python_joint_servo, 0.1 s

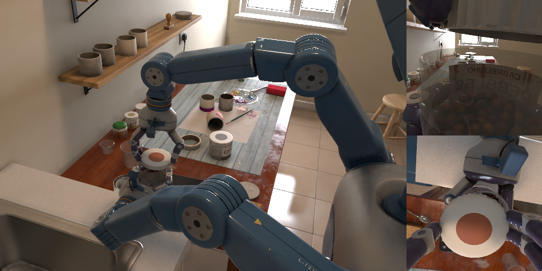R joints 149 -12 74 11 -71 -11, 610 -131 308, 6 1 -100, 97 24 6, 72, tips 0 -46 146, 12 43 146, -12 44 147. L joints 112 -19 64 107 -82 -45, 631 -168 230, 0 -100 0, -100 0 0, 34, tips 0 40 144, 12 -10 145, -12 -12 146. Torso joints 640. Camera 293 522 832, 24 -81 -53, -95 -32 5
right.servo_j([2.606, -0.210, 1.286, 0.191, -1.232, -0.187])
right.gripper.move(0.072)
right.move_thumb(0.000, -0.046, 0.146)
right.move_index(0.012, 0.043, 0.146)
right.move_middle(-0.012, 0.044, 0.147)
left.servo_j([1.955, -0.331, 1.118, 1.872, -1.429, -0.779])
left.gripper.move(0.034)
left.move_thumb(0.000, 0.040, 0.144)
left.move_index(0.012, -0.010, 0.145)
left.move_middle(-0.012, -0.012, 0.146)
torso.move(0.640)

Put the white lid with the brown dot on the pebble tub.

right.servo_j([2.573, -0.210, 1.260, 0.187, -1.226, -0.181])
right.gripper.move(0.057)
right.move_thumb(0.000, -0.022, 0.142)
right.move_index(0.012, 0.024, 0.144)
right.move_middle(-0.012, 0.023, 0.144)
left.servo_j([1.955, -0.331, 1.117, 1.871, -1.428, -0.777])
left.gripper.move(0.019)
left.move_thumb(0.000, 0.019, 0.142)
left.move_index(0.012, 0.009, 0.138)
left.move_middle(-0.012, 0.009, 0.138)
